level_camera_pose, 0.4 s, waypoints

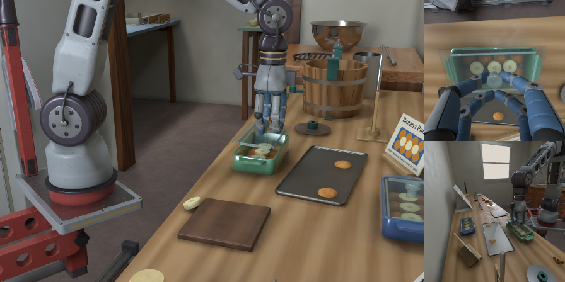R 133 340 1029, 0 100 0, 33 0 95, 13, tips 18 -14 145, 18 15 146, -18 6 143, -18 -5 143. Base. Camera 422, 0 34 94, 100 1 0
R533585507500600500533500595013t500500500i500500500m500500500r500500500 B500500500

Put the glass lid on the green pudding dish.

R532589507500600500533500595000t500511496i500484493m500492496r500509495
